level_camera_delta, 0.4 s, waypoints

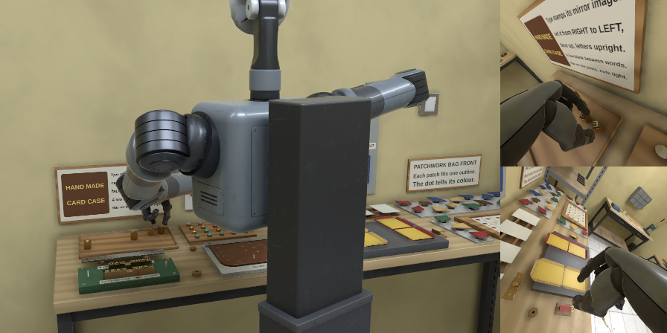R 221 355 1588, -1 100 1, 100 1 -3, 12, tips 16 26 123, 25 66 125, 6 44 75, -13 40 67. L -294 524 1635, 9 97 21, 99 -6 -15, 13, tips 17 -26 123, 25 -67 125, 6 -44 74, -13 -40 66. Base. Camera 578, 0 21 98, 100 0 0

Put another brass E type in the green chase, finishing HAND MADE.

R500500500500500500501t500500500i500501500m500500500r500500500 L502515510501500500501t500500500i501500500m500500500r500500500 B500500500
